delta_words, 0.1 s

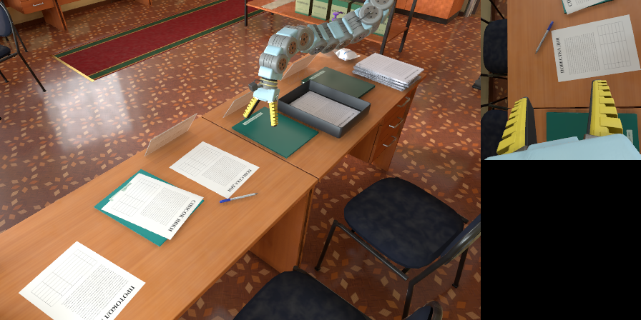R 65 771 1109, -21 91 -36, -87 0 50, 88. Base. Camera 1712, -1 65 76, 100 1 0

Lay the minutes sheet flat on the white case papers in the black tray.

R near 1 tipaway 0 close 1 B566499501
